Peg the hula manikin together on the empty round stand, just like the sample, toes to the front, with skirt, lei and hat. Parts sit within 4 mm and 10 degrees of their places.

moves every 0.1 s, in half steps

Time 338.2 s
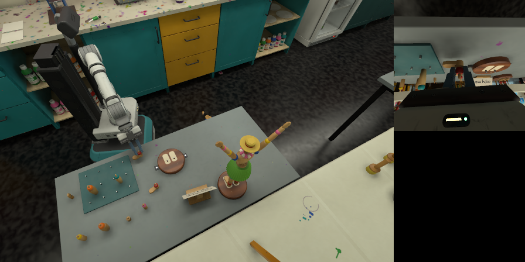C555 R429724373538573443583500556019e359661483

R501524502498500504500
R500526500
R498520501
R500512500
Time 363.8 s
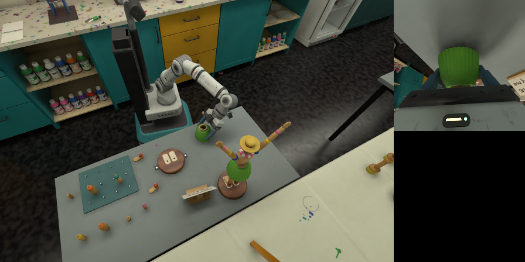C555 R508728409444578470546499411088e479682496

R504506502492500516500
R503502500498500507500
hold
hold
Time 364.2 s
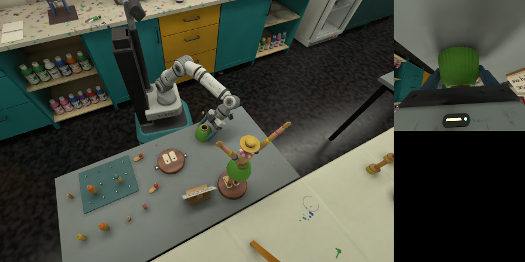C555 R509728409440574469546499411088e481683496

R500494500
R498486501
R497478500
R499470498
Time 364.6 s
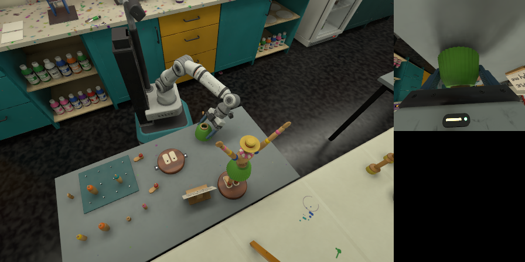C555 R509725409440574469546499411088e481683496

R502462499
R500456500
R500448500
R500444500
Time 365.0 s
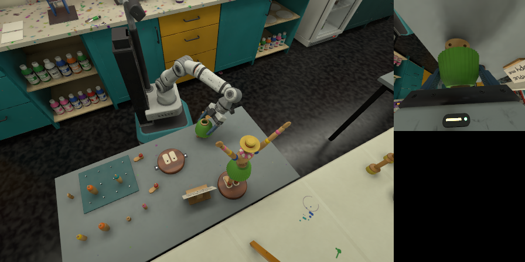C555 R509716409441574469546499411088e481684496

R500446500
R500450500
R500470500
R500490500
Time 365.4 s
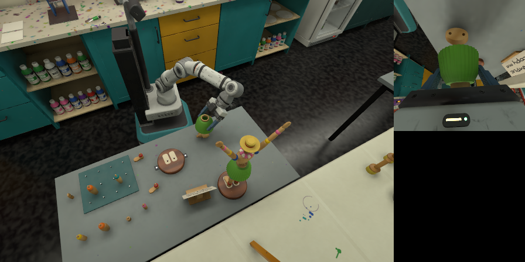C555 R509706410441574469546499411086e483685494

R500498500500500500490
R500500500500500500490
R499500498500500500490
hold
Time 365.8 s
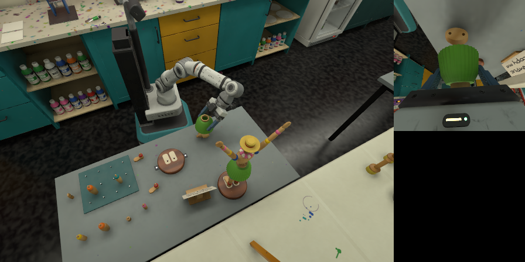C555 R509707409441574469546500411086e483685494

hold
hold
R513492497499494498500
R528486493500486497500
R553496487501472494500
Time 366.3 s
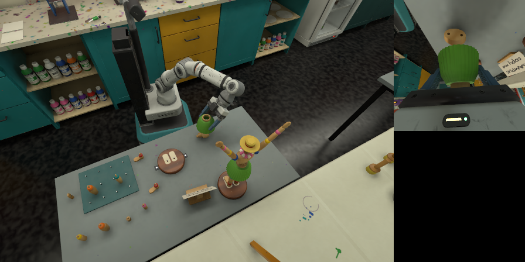C555 R511705409443575466550499413086e484686494

R576512481501460494500
R598524479501448494500
R610532475503438495500
R613538473503434500500
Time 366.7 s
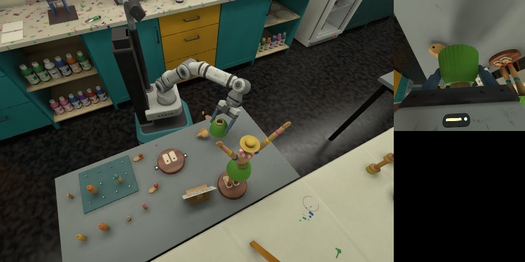C555 R531709404461577450578498438086e489688495

R612544468500434503500
R611544469497438502500
R602542471495446504500
R581538480494460502500
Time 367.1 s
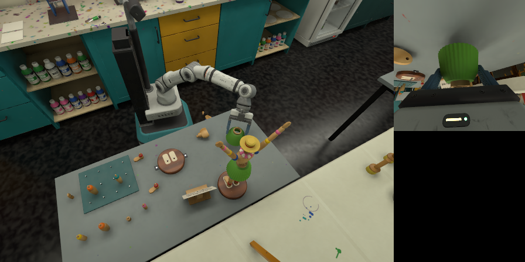C555 R554718397485576436597501477085e495694494

R553534489494474499500
R525518496498486497500
hold
R499498498500500500500
